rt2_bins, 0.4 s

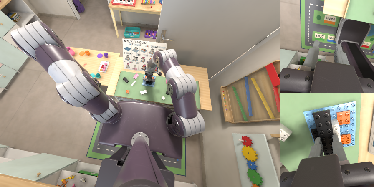R 479 -1 76, 0 0 -100, 100 -2 0, 25. L 231 389 209, 0 0 -100, -1 -100 0, 36. Base. Camera -5 11 896, 36 6 -93, 16 -99 0

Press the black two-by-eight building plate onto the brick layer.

0 126 127 122 127 129 129 254 127 128 128 128 128 128 158 128 128 128
